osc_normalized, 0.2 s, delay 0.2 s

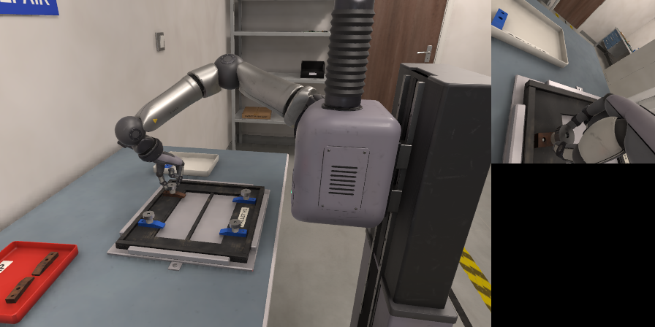R 457 -183 43, 0 1 -100, -68 -73 -1, 10, tips 13 24 104, 13 55 105, 6 38 53, -9 36 47. Base. Camera 124 589 458, 15 -91 -40, -99 -16 0

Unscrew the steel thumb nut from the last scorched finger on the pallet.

[-0.002, -0.001, 0.002, 0.000, 0.000, 0.646, 1.00, 0.000, 0.000, 0.000, 0.000, 0.000, 0.000, 0.000, 0.000, 0.000, 0.000, 0.000, 0.000, 0.000, 0.000, 0.000]
